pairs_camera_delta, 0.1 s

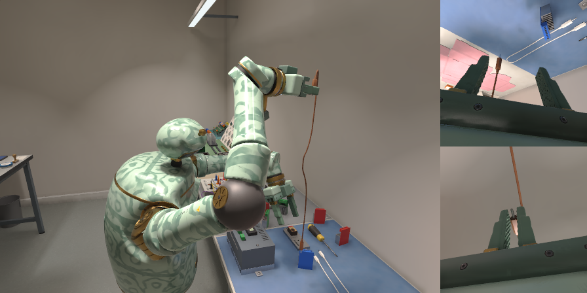R 243 -150 690, 86 3 50, -48 -24 84, 11. L 240 250 912, 30 95 -10, 78 -19 59, 70. Base. Camera 730, -1 -96 -28

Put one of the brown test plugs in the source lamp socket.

R: position x=+0 y=+0 z=+0 rotation rx=-0.1 ry=+0.0 rz=+0.1 grip=-11 | L: position x=+1 y=+16 z=-9 rotation rx=-0.7 ry=-0.1 rz=+0.3 grip=-20 | base forward=+0 left=+0 turn_left=+0.0
